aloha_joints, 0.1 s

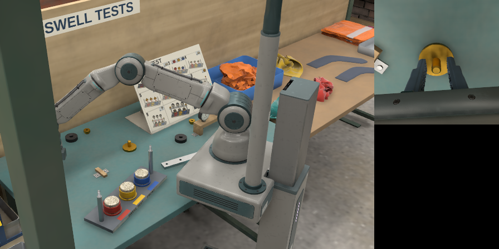R joints -19 64 17 68 -20 50 10, 631 300 867, 0 0 -100, 48 -88 0, 31. Torso joints 602. Base. Camera -439 1325 1967, 39 -76 -53, -88 -47 2
[-0.330, 1.118, 0.289, 1.186, -0.342, 0.881, 0.183, 0.28, 0.602, 0.000, 0.000, 0.000]

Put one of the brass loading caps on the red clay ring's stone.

[-0.330, 1.118, 0.289, 1.184, -0.341, 0.884, 0.182, 0.06, 0.601, 0.000, 0.000, 0.000]
